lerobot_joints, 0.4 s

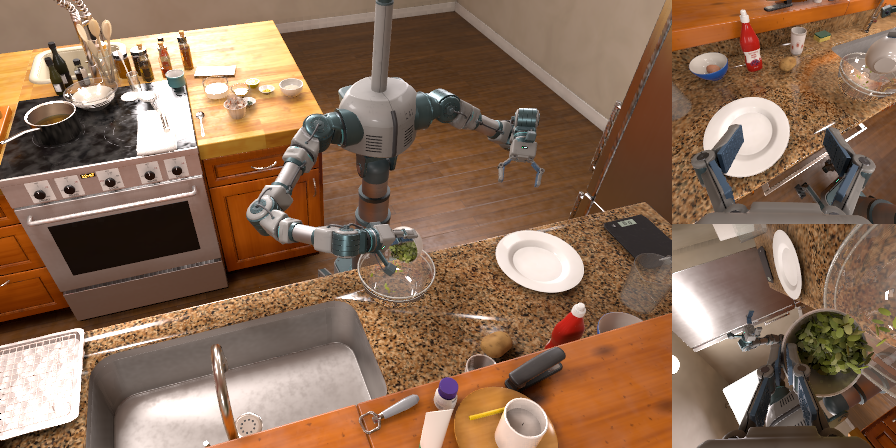R joints 65 49 -51 91 -45 73 44, 500 -127 1145, -12 94 -33, -25 -35 -90, 6. L joints 14 58 17 138 -101 77 8, 428 281 1155, 69 -48 -54, -57 -82 0, 96. Torso joints 392. Base. Camera 1385 -684 2153, -68 26 -68, 36 93 -1
{"right_j1.pos": 65.3, "right_j2.pos": 48.9, "right_j3.pos": -51.3, "right_j4.pos": 90.9, "right_j5.pos": -44.9, "right_j6.pos": 72.7, "right_j7.pos": 43.7, "right_grip.pos": 6, "left_j1.pos": 14.2, "left_j2.pos": 57.7, "left_j3.pos": 17.5, "left_j4.pos": 137.6, "left_j5.pos": -100.5, "left_j6.pos": 77.2, "left_j7.pos": 8.2, "left_grip.pos": 100, "t1.pos": 391.7, "forward.pos": 0.0, "left.pos": 0.0, "turn_left.pos": 0.0}

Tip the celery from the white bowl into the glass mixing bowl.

{"right_j1.pos": 58.3, "right_j2.pos": 47.1, "right_j3.pos": -46.5, "right_j4.pos": 83.4, "right_j5.pos": -33.3, "right_j6.pos": 75.6, "right_j7.pos": 37.6, "right_grip.pos": 0, "left_j1.pos": 14.2, "left_j2.pos": 57.7, "left_j3.pos": 17.5, "left_j4.pos": 137.7, "left_j5.pos": -100.6, "left_j6.pos": 77.2, "left_j7.pos": 8.3, "left_grip.pos": 100, "t1.pos": 391.8, "forward.pos": -0.1, "left.pos": 0.0, "turn_left.pos": 0.0}
